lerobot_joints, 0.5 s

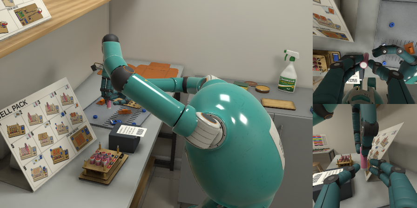R joints 51 70 -23 118 142 -25 23, 505 -82 146, 30 95 0, 95 -30 2, 22, tips 0 -20 146, 12 19 146, -12 19 147. L joints 141 28 -81 65 -68 102 -27, 512 -54 185, 1 8 -100, -8 -99 -8, 9, tips 0 14 145, 12 -11 147, -12 -12 147. Torso joints 382. Base. Camera 28 1426 858, 17 -90 -41, -98 -21 6
{"right_j1.pos": 51.3, "right_j2.pos": 70.2, "right_j3.pos": -23.0, "right_j4.pos": 118.5, "right_j5.pos": 141.6, "right_j6.pos": -24.8, "right_j7.pos": 23.0, "right_grip.pos": 17, "right_thumb_x.pos": 0.0, "right_thumb_y.pos": -19.7, "right_thumb_z.pos": 145.5, "right_index_x.pos": 11.5, "right_index_y.pos": 19.2, "right_index_z.pos": 146.4, "right_middle_x.pos": -11.5, "right_middle_y.pos": 19.5, "right_middle_z.pos": 146.9, "left_j1.pos": 140.6, "left_j2.pos": 28.3, "left_j3.pos": -81.3, "left_j4.pos": 64.8, "left_j5.pos": -68.1, "left_j6.pos": 101.9, "left_j7.pos": -26.9, "left_grip.pos": 7, "left_thumb_x.pos": 0.0, "left_thumb_y.pos": 14.5, "left_thumb_z.pos": 145.2, "left_index_x.pos": 11.5, "left_index_y.pos": -10.9, "left_index_z.pos": 146.9, "left_middle_x.pos": -11.5, "left_middle_y.pos": -11.7, "left_middle_z.pos": 146.7, "t1.pos": 381.9, "forward.pos": 0.0, "left.pos": 0.0, "turn_left.pos": 0.0}

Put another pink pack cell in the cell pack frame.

{"right_j1.pos": 48.4, "right_j2.pos": 80.0, "right_j3.pos": -11.7, "right_j4.pos": 107.6, "right_j5.pos": 136.8, "right_j6.pos": -48.2, "right_j7.pos": 13.3, "right_grip.pos": 17, "right_thumb_x.pos": 0.0, "right_thumb_y.pos": -19.8, "right_thumb_z.pos": 145.5, "right_index_x.pos": 11.5, "right_index_y.pos": 19.4, "right_index_z.pos": 146.4, "right_middle_x.pos": -11.5, "right_middle_y.pos": 19.6, "right_middle_z.pos": 146.8, "left_j1.pos": 138.6, "left_j2.pos": 46.5, "left_j3.pos": -79.6, "left_j4.pos": 87.4, "left_j5.pos": -66.3, "left_j6.pos": 101.2, "left_j7.pos": -22.3, "left_grip.pos": 0, "left_thumb_x.pos": 0.0, "left_thumb_y.pos": 7.2, "left_thumb_z.pos": 142.3, "left_index_x.pos": 11.5, "left_index_y.pos": -3.7, "left_index_z.pos": 144.2, "left_middle_x.pos": -11.5, "left_middle_y.pos": -5.8, "left_middle_z.pos": 144.7, "t1.pos": 381.7, "forward.pos": 0.1, "left.pos": 0.2, "turn_left.pos": 0.0}
